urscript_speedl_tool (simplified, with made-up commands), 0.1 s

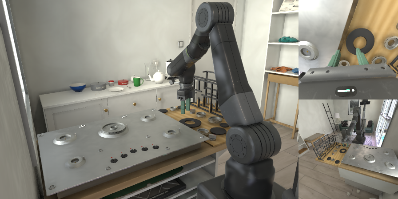R 179 410 1100, 0 100 0, 57 0 82, 47. Base. Camera 519, -1 30 95, 100 4 0

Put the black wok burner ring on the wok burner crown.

speedl(in_tool([-0.015, 0.016, 0.086, 0.01, 0.01, -0.15]), a=5)
rq_move(145)
set_base([0.000, 0.000, 0.00])
